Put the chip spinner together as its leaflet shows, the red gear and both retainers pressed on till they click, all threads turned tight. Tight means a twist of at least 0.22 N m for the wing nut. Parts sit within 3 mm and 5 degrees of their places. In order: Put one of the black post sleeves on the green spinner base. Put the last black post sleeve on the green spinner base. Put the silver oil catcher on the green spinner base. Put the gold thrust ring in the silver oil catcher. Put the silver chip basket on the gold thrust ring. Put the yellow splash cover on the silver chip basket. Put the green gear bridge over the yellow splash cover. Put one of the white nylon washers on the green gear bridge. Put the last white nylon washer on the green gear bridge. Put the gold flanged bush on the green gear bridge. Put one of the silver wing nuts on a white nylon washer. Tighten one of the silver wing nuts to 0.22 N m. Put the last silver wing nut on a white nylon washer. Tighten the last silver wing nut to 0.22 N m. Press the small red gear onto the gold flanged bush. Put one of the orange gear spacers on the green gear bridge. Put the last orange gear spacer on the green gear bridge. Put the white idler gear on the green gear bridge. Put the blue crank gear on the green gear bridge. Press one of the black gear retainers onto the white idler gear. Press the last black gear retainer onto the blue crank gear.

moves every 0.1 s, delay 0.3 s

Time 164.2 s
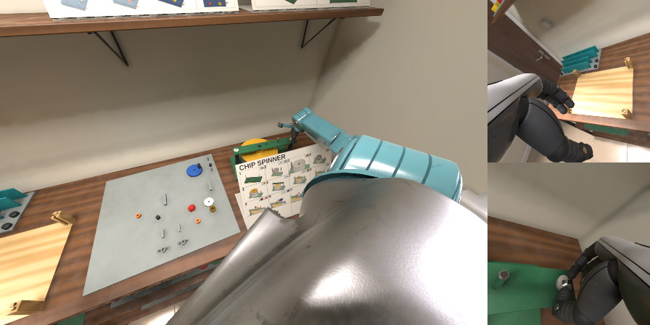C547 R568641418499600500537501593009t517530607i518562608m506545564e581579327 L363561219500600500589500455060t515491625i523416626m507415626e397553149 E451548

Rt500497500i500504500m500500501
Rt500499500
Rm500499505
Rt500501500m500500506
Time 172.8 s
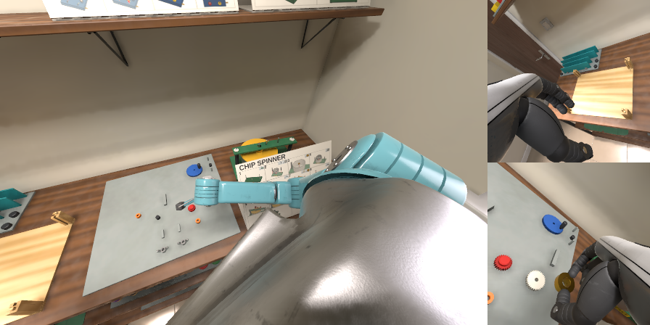C547 R469637334499600500476500597013t517527607i518564608m506545565e547603317 L363561219500600500589500455060t515491625i523416626m507415626e397553149 E451548

R504448510500488499500
R510458523500487499500
R515473537500487500500
R519491546500487500500
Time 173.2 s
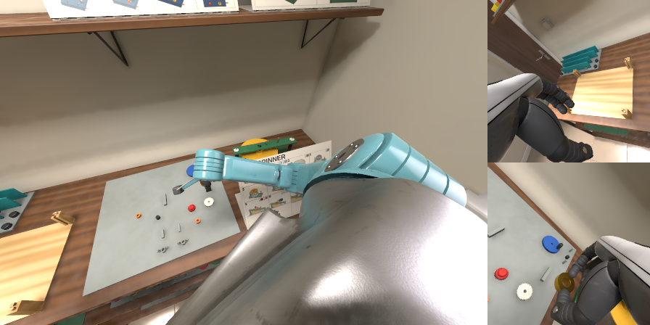C547 R469614335500600500458500591013t517527607i518564608m506545565e545596326 L363561219500600500589500455060t515491625i523416626m507415626e397553149 E451548

R521505550500487500500
R523512550500488500500
R523513549500488501500
R525514548500487501500
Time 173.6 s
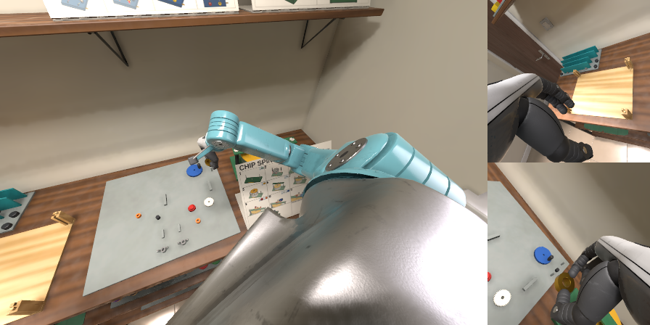C547 R476606350501600500442500581013t517527607i518564608m506545564e559587333 L363561219500600500589500455060t515491625i523416626m507415626e397553149 E451548

R528515547500487500500
R531516544500488500500
R533517542501488500500
R536517539501487500500
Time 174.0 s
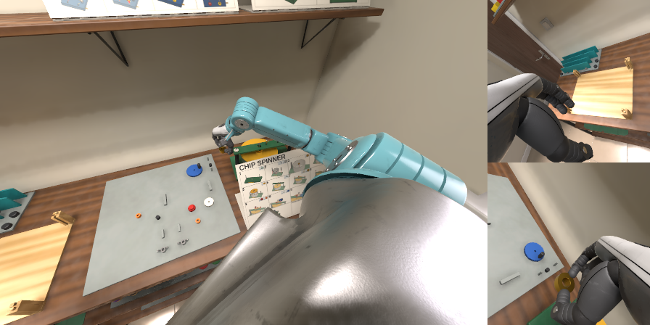C547 R486611371500600499428501569013t517527607i518564608m506545564e573577333 L363561219500600500589500455060t515491625i523416626m507415626e397553149 E451548

R539517536500487500500
R541518534500487500500
R541519532501488500500
R537519530501489500500
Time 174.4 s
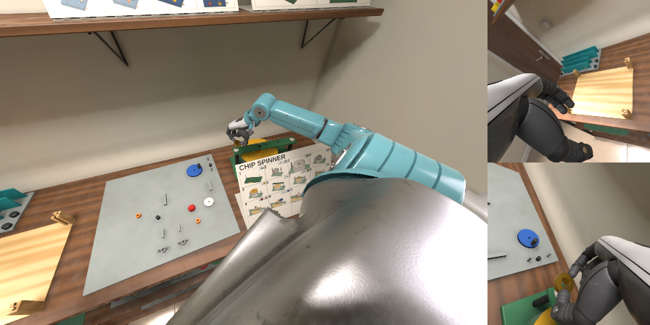C547 R500618388500600500416501555013t517527607i518564608m506545564e579571334 L363561219500600500589500455060t515491625i523416626m507415626e397553149 E451548

R531518527500490500500
R523516521500493500500
R516513516
R509508509
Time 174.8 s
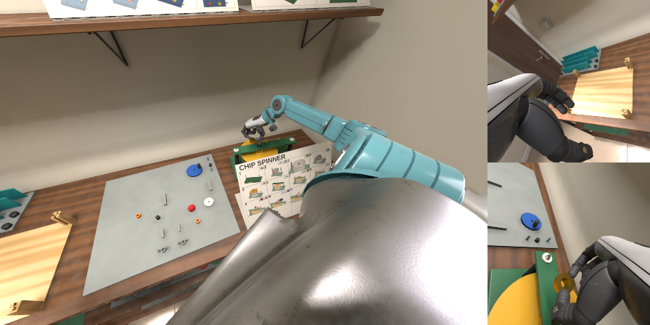C547 R516626401500600500409500540013t517527607i518564608m506545565e576572335 L363561219500600500589500455060t515491625i523416626m507415626e397553149 E451548

hold
hold
hold
R501502500500500499500
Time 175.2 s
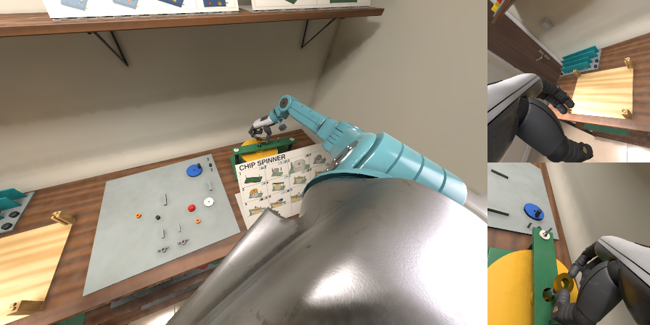C547 R522630407499600500407500536013t517527607i518564608m506545564e572574336 L363561219500600500589500455060t515491625i523416626m507415626e397553149 E451548

R502504500
R501507500
R501508500
R500507500
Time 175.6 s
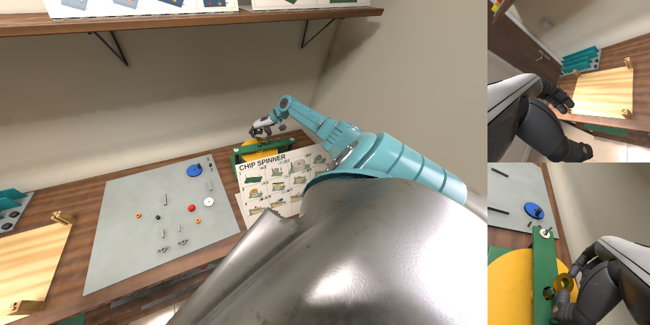C547 R522631407500600500407500536013t517527607i518564608m506545565e572574336 L363561219500600500589500455060t515491625i523416626m507415626e397553149 E451548

R500506500
R500505500
R500504500
R500503501
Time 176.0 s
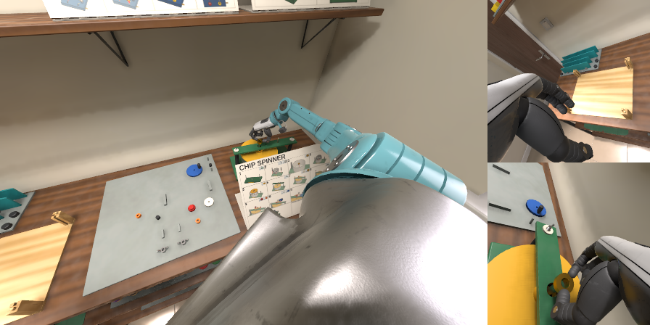C547 R522634407500600500407500536013t517527607i518564608m506545565e571575336 L363561219500600500589500455060t515491625i523416626m507415626e397553149 E451548

hold
R500500500
hold
hold
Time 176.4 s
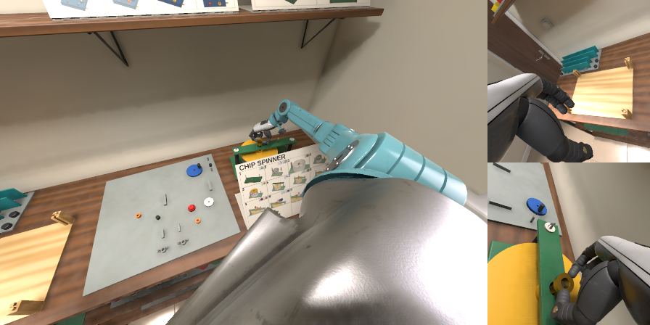C547 R523636407500600500407500536013t517527607i518564608m506545565e570576336 L363561219500600500589500455060t515491625i523416626m507415626e397553149 E451548

R500503500
R500507500
R500509500
R500510500
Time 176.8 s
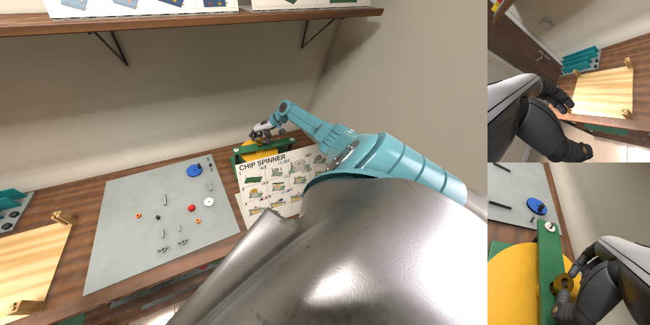C547 R522636407500600500407500536013t517527607i518564608m506545564e570576336 L363561219500600500589500455060t515491625i523416626m507415626e397553149 E451548

R500510499
R500509499i501496498
Rt500501500i500499500
Rt500499500i500501500
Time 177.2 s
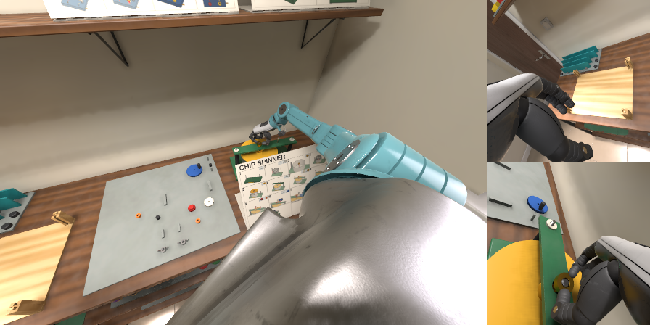C547 R523639407500600500407500536013t517528606i518565608m506545565e569577336 L363561219500600500589500455060t515491625i523416626m507415626e397553149 E451548

Rt500498500
Rt500497500i500502499
Rt500496501i500502500
Ri500503500
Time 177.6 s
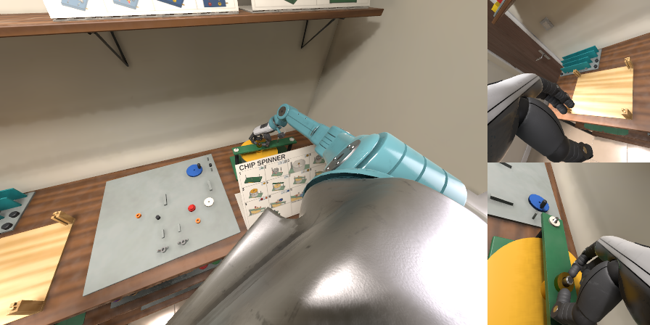C547 R523640407500600500407500536013t517528606i517566609m506545564e568578336 L363561219500600500589500455060t515491625i523416626m507415626e397553149 E451548

Rt500499500m500499502
Rm500499505
Ri500500499m500499507
Rt500501500m500500506
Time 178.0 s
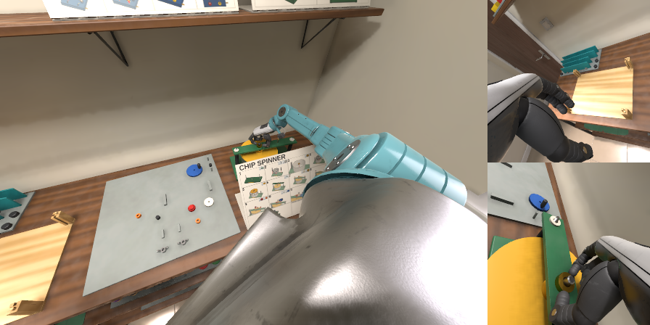C547 R523641407500600500407501536019t517524607i517569609m506545565e568578335 L363561219500600500589500455060t515491625i523416626m507415626e397553149 E451548

Rm500500505
hold
hold
R500489500
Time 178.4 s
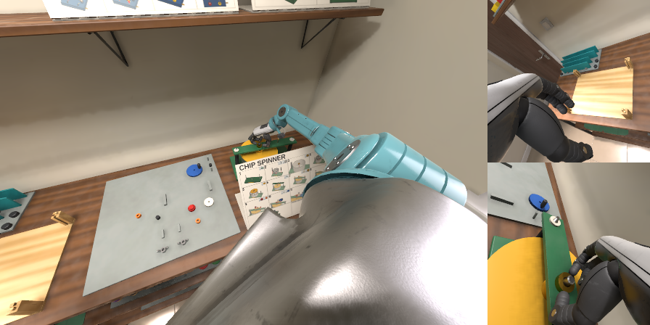C547 R523641407500600500407500536018t517524606i517569608m506544572e568578335 L363561219500600500589500455060t515491625i523416626m507415626e397553149 E451548

R500480500
R500483500
R500494500500499500500
hold
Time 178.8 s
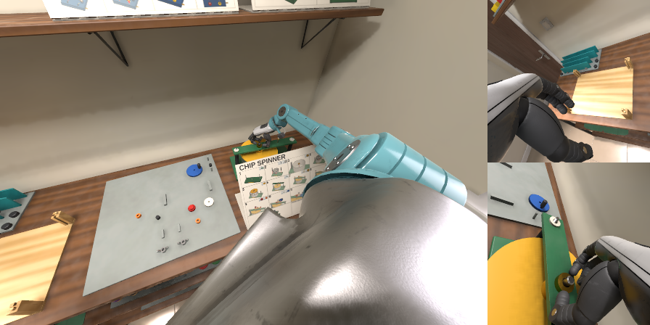C547 R523638407500600500407500536017t517524606i517569608m506544574e570576335 L363561219500600500589500455060t515491625i523416626m507415626e397553149 E451548

R500500500500500500500
hold
R500500500
Rt500500501i499501502m500500501
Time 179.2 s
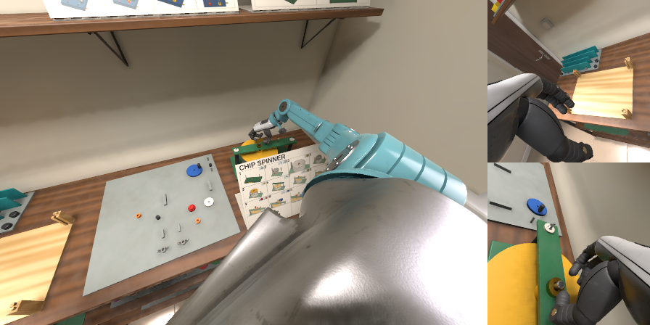C547 R523635407501600500407500536017t517524606i517569608m506544574e571576336 L363561219500600500589500455060t515491625i523416626m507415626e397553149 E451548

Rt500494509i499509511m499501512
Rt502481516i501522517m498513534
Rt499470516i503531514m499543548
Rt498470508i505524506m501558539
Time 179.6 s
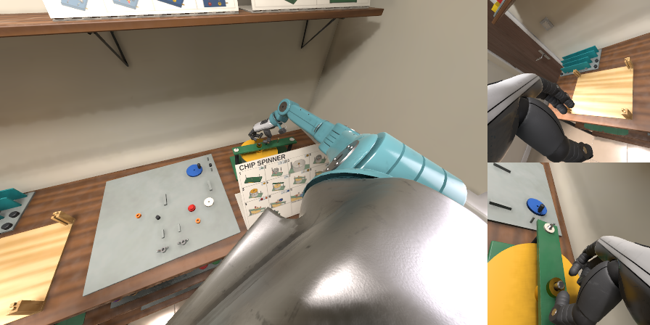C547 R523635407501600500407501536018t517524607i517570609m506544574e571576336 L363561219500600500589500455060t515491625i523416626m507415626e397553149 E451548

Rt498481501i506511500m502545518
Rt498492499i505505499m502525502
Rt499496499m501511499
Rm500507500
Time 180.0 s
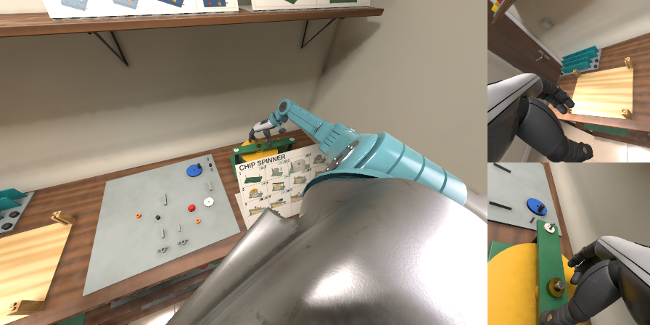C547 R522635407501600500407501536087t517494624i520602625m505588626e571576336 L363561219500600500589500455060t515491625i523416626m507415626e397553149 E451548

Rt500504501i500501500m500498500
R498491498500501500500t500511501i500494500m500490500
R494480496500502500500t500516501i500488500m500488500
R484475488500504500500t500513500i500488500m500488500
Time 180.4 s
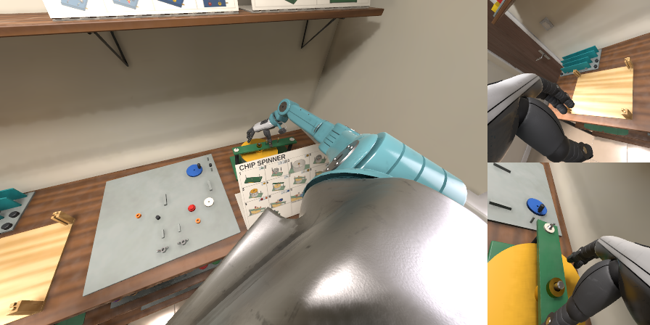C547 R522635407501600500407500536096t515488623i524604625m507605625e571576336 L363561219500600500589500455060t515491625i523416626m507415626e397553149 E451548

R473477479500505500500t500512500i500489500m500488500
R463486471500505500500t500513500i500488500m500488500
R457494467500505500500t500514500i500488500m500488500
R455500465499506501500t500512500i500488500m500488500
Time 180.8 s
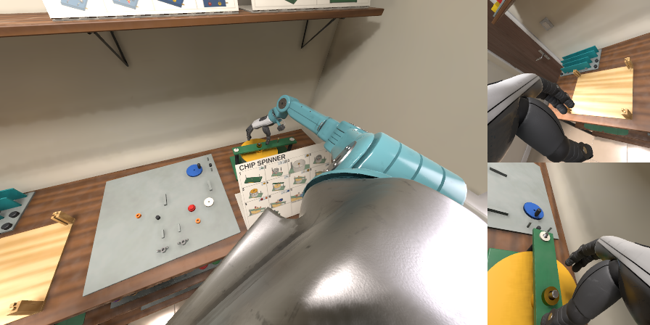C547 R518627403501600500408501540073t516504624i524592625m507592625e576572334 L363561219500600500589500455060t515491625i523416626m507415626e397553149 E451548

R455503465499506501500t500505500m500492500
R455503465500506501500t500502500i500498500m500498500
R455502464500506501500i500498500m500498500
R456503463500506501500t500503500i500496500m500497500
